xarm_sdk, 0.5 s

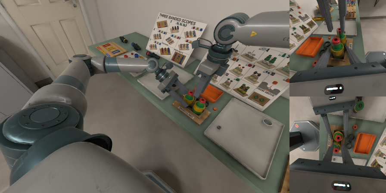R 554 75 125, 1 0 -100, 98 -19 1, 30. L 559 109 42, 9 -86 -50, -99 -10 0, 64. Base. Camera 118 51 495, 53 41 -74, 61 -79 0
right.set_servo_cartesian([554.0, 75.3, 124.7, 179.6, -0.1, 78.9])
right.set_gripper_position(198)
left.set_servo_cartesian([558.9, 108.6, 42.5, -179.8, -60.0, -84.3])
left.set_gripper_position(425)
base.move(0.0, 0.0, 0.0)

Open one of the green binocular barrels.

right.set_servo_cartesian([551.3, 75.9, 114.6, 180.1, -0.1, 78.9])
left.set_servo_cartesian([558.9, 108.7, 42.7, -179.7, -60.0, -84.4])
base.move(0.0, 0.1, 0.0)
